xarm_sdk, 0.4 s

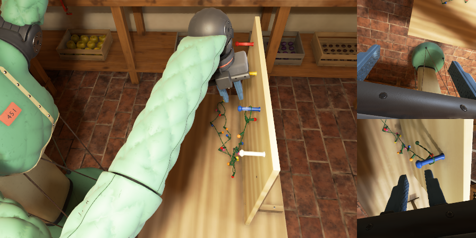R 811 -2 1246, 33 1 -95, 95 1 33, 27. L 656 344 1377, 0 0 -100, 0 -100 0, 110. Camera 745 -472 1777, -10 59 -80, 99 10 -6
right.set_servo_cartesian([810.8, -2.4, 1245.8, 161.0, -0.2, 90.5])
right.set_gripper_position(208)
left.set_servo_cartesian([655.6, 344.5, 1376.5, 179.9, 0.1, 0.0])
left.set_gripper_position(850)

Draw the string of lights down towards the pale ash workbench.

right.set_servo_cartesian([724.5, 0.6, 1204.7, 151.4, -7.7, 77.8])
right.set_gripper_position(269)
left.set_servo_cartesian([654.8, 344.2, 1377.1, 180.0, 0.0, 0.0])
